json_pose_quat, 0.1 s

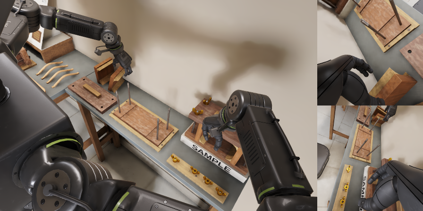R 427 -282 242, -12 -25 -96, 39 88 -27, 21, tips 13 16 104, 13 63 105, 5 37 63, -8 34 56, -17 33 50. L 540 284 135, 9 48 -87, -27 86 44, 56, tips 13 -5 104, 20 -74 106, 5 -74 105, -8 -33 56, -18 -33 50. Base. Camera 66 -385 761, 51 44 -74, 68 -73 3
{"right": {"position": [0.427, -0.282, 0.242], "rotation": [0.031, -0.208, -0.968, 0.133], "gripper": 0.021, "thumb": [0.013, 0.016, 0.104], "index": [0.013, 0.063, 0.105], "middle": [0.005, 0.037, 0.063], "ring": [-0.008, 0.034, 0.056], "little": [-0.017, 0.033, 0.050]}, "left": {"position": [0.540, 0.284, 0.135], "rotation": [0.079, -0.123, 0.960, 0.238], "gripper": 0.056, "thumb": [0.013, -0.005, 0.104], "index": [0.020, -0.074, 0.106], "middle": [0.005, -0.074, 0.105], "ring": [-0.008, -0.033, 0.056], "little": [-0.018, -0.033, 0.050]}, "base": [0.000, 0.000, 0.000]}

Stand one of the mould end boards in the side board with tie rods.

{"right": {"position": [0.427, -0.282, 0.241], "thumb": [0.013, 0.016, 0.105], "middle": [0.006, 0.037, 0.062], "little": [-0.018, 0.033, 0.050]}, "left": {"position": [0.543, 0.288, 0.128], "rotation": [0.110, -0.153, 0.933, 0.306], "thumb": [0.013, -0.004, 0.104]}}
